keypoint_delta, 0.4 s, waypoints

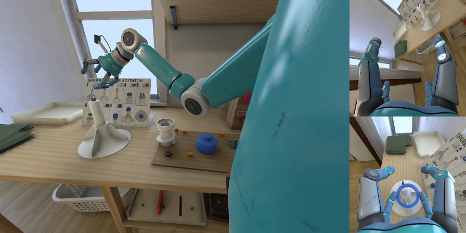R -311 64 484, -84 54 11, 48 61 64, 75, tips 0 -44 123, 44 0 123, 0 44 123, -45 0 123. L -396 -88 -135, -29 48 83, 96 15 25, 126, tips 0 73 123, 73 0 123, 0 -73 123, -73 0 123. Base. Head -57 26. Camera 369, 0 43 90, 100 0 0

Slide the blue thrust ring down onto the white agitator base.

R453511495507508510492490492t500500500i500500500m500491499r510500499 L500500500 B500500500
